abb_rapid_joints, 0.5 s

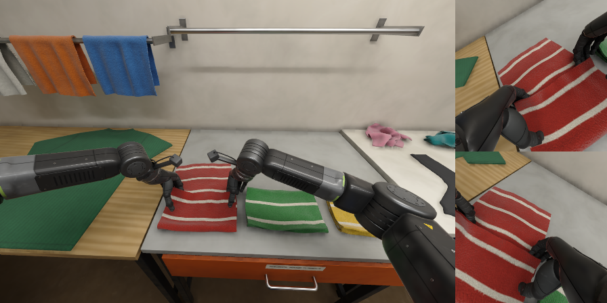R joints 81 23 -76 93 63 -82 72, 517 -8 203, -32 21 -92, 95 1 -33, 58, tips 15 10 125, 21 84 125, 4 84 125, -13 84 122, -27 86 110. L joints 109 49 -113 103 86 -54 57, 502 178 203, -33 -19 -92, -94 9 32, 58, tips 15 -10 124, 21 -83 125, 4 -84 125, -12 -86 121, -27 -86 109. Torso joints 212. Base. Head 0 30. Camera 147 1 680, 80 0 -60, 0 -100 0
T_ROB_R: MoveAbsJ [81.4,23.2,-76.0,93.4,62.9,-81.8,72.4], vmax, fine, tool0;
T_ROB_R: g_MoveTo 58.4;
T_ROB_R: Set_thumb [15.3,10.3,124.6];
T_ROB_R: Set_index [20.9,83.7,125.4];
T_ROB_R: Set_middle [4.2,83.7,125.2];
T_ROB_R: Set_ring [-12.6,83.7,121.9];
T_ROB_R: Set_little [-27.2,85.7,109.6];
T_ROB_L: MoveAbsJ [109.1,48.6,-113.4,103.2,86.4,-54.1,56.6], vmax, fine, tool0;
T_ROB_L: g_MoveTo 58.4;
T_ROB_L: Set_thumb [15.1,-10.1,124.4];
T_ROB_L: Set_index [20.7,-83.2,125.3];
T_ROB_L: Set_middle [4.3,-83.9,125.2];
T_ROB_L: Set_ring [-12.0,-86.3,121.2];
T_ROB_L: Set_little [-27.3,-85.8,109.3];
Set_torso [211.6];
Set_base [0.0,0.0,0.0];
Set_head [0.1,29.8];

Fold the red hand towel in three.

T_ROB_R: MoveAbsJ [81.9,23.5,-76.0,94.9,61.6,-81.9,73.4], vmax, fine, tool0;
T_ROB_R: g_MoveTo 58.5;
T_ROB_R: Set_thumb [15.3,10.2,124.7];
T_ROB_R: Set_index [21.0,83.7,125.4];
T_ROB_R: Set_middle [4.1,83.1,125.2];
T_ROB_R: Set_ring [-12.5,83.8,121.9];
T_ROB_R: Set_little [-27.0,85.6,109.6];
T_ROB_L: MoveAbsJ [109.7,49.5,-113.3,104.8,84.5,-53.6,57.9], vmax, fine, tool0;
T_ROB_L: g_MoveTo 58.3;
T_ROB_L: Set_thumb [15.2,-10.0,124.6];
T_ROB_L: Set_index [20.7,-83.1,125.4];
T_ROB_L: Set_middle [4.3,-83.8,125.3];
T_ROB_L: Set_ring [-12.0,-84.6,121.1];
T_ROB_L: Set_little [-27.4,-85.9,109.4];
